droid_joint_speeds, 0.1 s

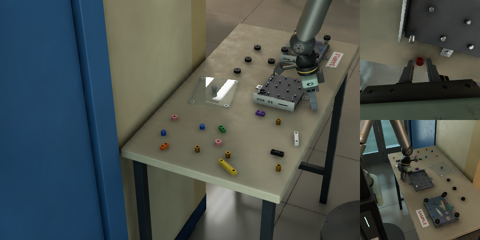R joints 62 32 -18 137 15 28 -24, 93 -282 821, -9 23 -97, -93 -36 0, 28. Torso joints 520. Camera 1689 48 1849, -73 -38 -57, -44 90 -3

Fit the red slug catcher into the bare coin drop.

[0.01, 0.01, 0.00, 0.00, 0.02, 0.01, 0.02, 1.00, 0.000]
